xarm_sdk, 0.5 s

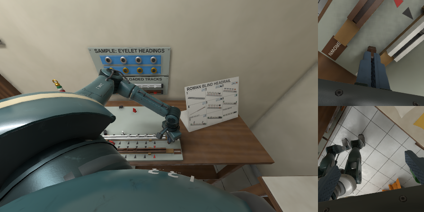R 267 -329 491, 0 0 -100, 0 -100 0, 110. L 376 209 54, 0 0 -100, 35 94 0, 3. Base. Head 40 43. Camera 93 53 614, 56 47 -68, 64 -77 0
right.set_servo_cartesian([267.1, -329.0, 490.9, 179.7, 0.1, 0.0])
right.set_gripper_position(850)
left.set_servo_cartesian([375.9, 208.8, 54.0, -179.9, -0.3, 159.6])
left.set_gripper_position(24)
base.move(0.0, 0.0, 0.0)
head.move(39.9, 42.9)

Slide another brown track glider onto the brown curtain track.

right.set_servo_cartesian([267.3, -328.9, 491.1, 179.7, 0.1, 0.0])
left.set_servo_cartesian([358.5, 196.0, 104.3, -180.5, -1.5, 147.3])
left.set_gripper_position(0)
head.move(39.8, 42.9)
